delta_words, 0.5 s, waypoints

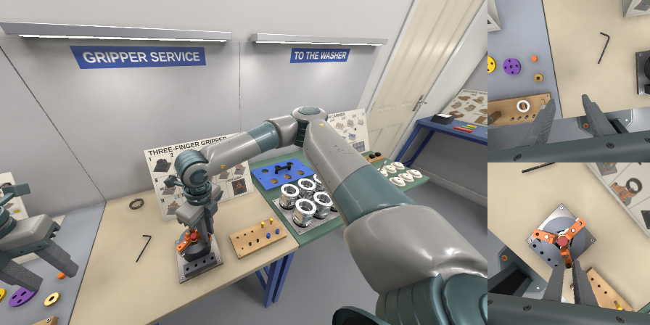R -116 481 300, 0 100 0, 47 0 88, 16. L -434 427 159, 0 100 0, 91 0 41, 54. Base. Camera 588, 0 57 82, 100 0 0

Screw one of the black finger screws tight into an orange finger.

R right 0 cw 7 close 16 L right 0 tipaway 0 B500500500
